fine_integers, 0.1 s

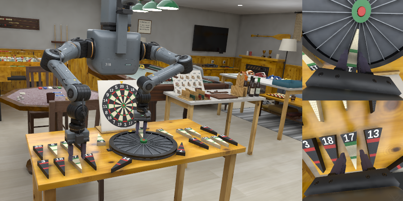R 578 -379 45, 0 0 -100, -4 100 0, 43. L 368 40 45, -6 2 -100, -32 -95 0, 30. Base. Camera 1705 -656 586, -85 48 -23, 47 88 7
57762,-37878,4514,-569,31400,-10,4340,36845,3963,4455,-30859,4998,1008,3042,0,0,0

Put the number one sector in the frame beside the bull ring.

57730,-37905,3580,-562,31397,-11,4340,37659,3764,4245,-30868,4988,989,2705,12,7,2
